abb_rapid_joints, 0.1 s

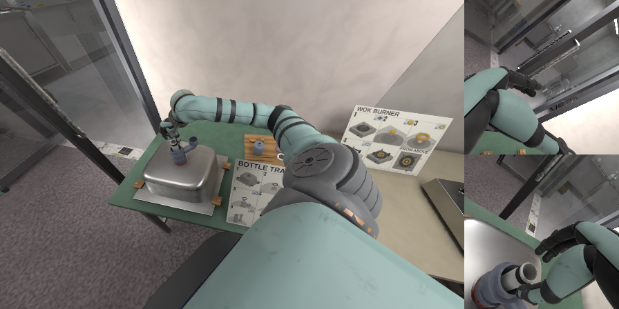R joints 46 57 -39 109 73 -83 64, 519 -210 275, 2 3 -100, 97 24 2, 44, tips 13 11 105, 18 67 106, 3 67 105. L joints 15 33 -6 131 47 -54 131, 480 149 432, 43 -90 10, -88 -39 27, 81, tips 13 10 103, 18 -89 104, 3 -89 105. Torso joints 325. Base. Head -46 49. Camera 73 -56 709, 42 -47 -78, -72 -70 4
T_ROB_R: MoveAbsJ [46.0,56.7,-39.2,109.1,72.7,-83.0,64.1], vmax, fine, tool0;
T_ROB_R: g_MoveTo 43.6;
T_ROB_R: Set_thumb [12.5,10.9,104.6];
T_ROB_R: Set_index [18.3,67.0,105.6];
T_ROB_R: Set_middle [3.0,67.1,105.3];
T_ROB_L: MoveAbsJ [15.2,32.9,-6.4,131.3,47.0,-53.6,130.8], vmax, fine, tool0;
T_ROB_L: g_MoveTo 80.6;
T_ROB_L: Set_thumb [12.7,10.3,103.3];
T_ROB_L: Set_index [17.8,-89.0,104.3];
T_ROB_L: Set_middle [3.4,-89.5,105.3];
Set_torso [324.5];
Set_base [0.0,0.0,0.0];
Set_head [-46.0,48.8];

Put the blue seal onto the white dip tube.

T_ROB_R: MoveAbsJ [48.4,57.9,-38.7,109.9,76.2,-85.4,65.3], vmax, fine, tool0;
T_ROB_R: g_MoveTo 43.8;
T_ROB_R: Set_thumb [12.7,10.3,104.6];
T_ROB_R: Set_index [18.3,67.1,105.6];
T_ROB_R: Set_middle [3.1,67.2,105.2];
Set_base [0.0,-0.1,0.0];
Set_head [-45.9,48.8];
